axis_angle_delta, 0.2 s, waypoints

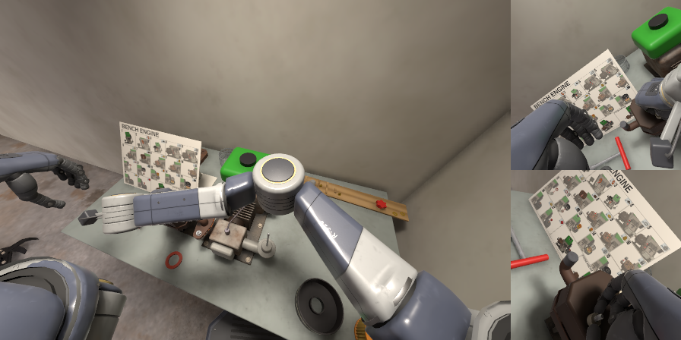R 361 316 172, 0 -1 -100, 96 26 0, 5, tips 17 32 107, 18 60 109, 7 44 65, -10 42 57, -22 41 52. L 297 437 362, 0 -1 -100, -99 17 0, 35, tips 15 -22 124, 21 -72 126, 4 -72 125, -13 -73 121, -28 -74 110. Base. Head 5 47. Camera 112 10 675, 68 5 -73, 8 -100 0

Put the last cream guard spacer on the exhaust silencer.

right position: 0.0 0.0 0.0; gripper: 1.1; thumb: 0.0 -0.5 0.0; index: 0.0 0.4 0.0; middle: 0.0 0.0 0.0; ring: 0.0 0.0 0.0; little: 0.0 0.0 0.0
left position: 0.0 0.0 0.0; thumb: 0.0 0.0 0.1; index: 0.0 0.0 0.0; middle: 0.0 0.0 0.0; ring: 0.0 0.0 0.0; little: -0.1 0.1 0.0
base: 0.0 0.0 0.0
